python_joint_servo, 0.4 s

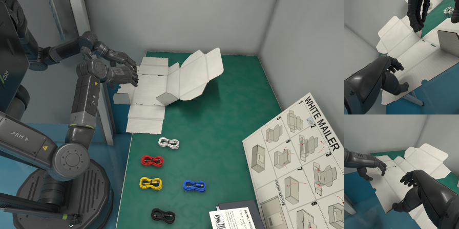R joints 52 16 -67 113 29 -70 63, 404 120 914, -5 40 -92, 90 41 13, 68, tips 15 5 124, 21 88 125, 4 88 125, -12 89 122, -28 91 109. L joints -8 28 6 129 31 -63 1, 412 271 844, 28 -6 -96, -93 22 -28, 46, tips 15 -22 124, 21 -78 125, 4 -88 125, -12 -87 122, -28 -88 109. Torso joints 291. Base. Camera 487 -681 1533, 12 69 -71, 99 -13 4
right.servo_j([0.913, 0.274, -1.162, 1.977, 0.512, -1.229, 1.107])
right.gripper.move(0.068)
right.move_thumb(0.015, 0.005, 0.124)
right.move_index(0.021, 0.088, 0.125)
right.move_middle(0.004, 0.088, 0.125)
right.move_ring(-0.012, 0.089, 0.122)
right.move_little(-0.028, 0.091, 0.109)
left.servo_j([-0.135, 0.493, 0.099, 2.246, 0.540, -1.094, 0.024])
left.gripper.move(0.046)
left.move_thumb(0.015, -0.022, 0.124)
left.move_index(0.021, -0.078, 0.125)
left.move_middle(0.004, -0.088, 0.125)
left.move_ring(-0.012, -0.087, 0.122)
left.move_little(-0.028, -0.088, 0.109)
torso.move(0.291)
base.move(0.000, 0.000, 0.000)

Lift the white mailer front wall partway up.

right.servo_j([1.179, 0.102, -1.267, 1.444, 0.922, -1.088, 0.422])
right.move_middle(0.004, 0.089, 0.125)
left.servo_j([-0.425, 0.406, 0.152, 2.144, 0.589, -0.459, -0.167])
left.gripper.move(0.062)
left.move_thumb(0.015, -0.008, 0.124)
left.move_index(0.021, -0.085, 0.125)
left.move_middle(0.004, -0.085, 0.125)
left.move_ring(-0.012, -0.086, 0.122)
